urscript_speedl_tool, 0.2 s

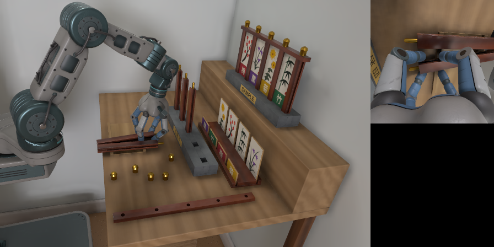R -91 566 872, -19 98 -7, -90 -15 42, 46, tips 0 -32 157, 33 0 157, 0 33 157, -33 0 157. Base. Camera 595, 5 50 86, 100 -9 0

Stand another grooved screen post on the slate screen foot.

speedl(in_tool([0.000, 0.000, 0.000, 0.00, 0.00, 0.00]), a=5)
rq_move(193)
set_thumb([0.000, 0.011, 0.000])
set_index([-0.012, 0.000, 0.000])
set_middle([0.000, -0.008, 0.000])
set_ring([0.010, 0.000, 0.000])
set_base([0.000, 0.000, 0.00])
